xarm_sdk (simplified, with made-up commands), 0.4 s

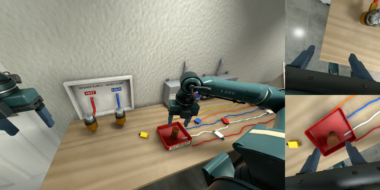R 305 -322 113, 1 -1 -100, -50 -86 0, 62. L 448 179 213, 0 -2 -100, -16 -99 2, 85. Base. Head -27 32. Camera 109 -41 458, 76 -38 -53, -45 -89 0
right.set_servo_cartesian([304.8, -322.3, 113.5, 179.9, -0.5, -30.1])
right.set_gripper_position(479)
left.set_servo_cartesian([447.6, 179.5, 213.2, 179.1, 0.0, -9.1])
left.set_gripper_position(654)
base.move(0.0, 0.0, 0.0)
head.move(-26.9, 32.0)

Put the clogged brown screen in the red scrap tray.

right.set_servo_cartesian([272.7, -288.5, 182.8, 179.8, -0.4, -30.1])
right.set_gripper_position(576)
left.set_servo_cartesian([447.8, 179.5, 213.0, 179.1, 0.0, -9.1])
head.move(-26.8, 32.0)
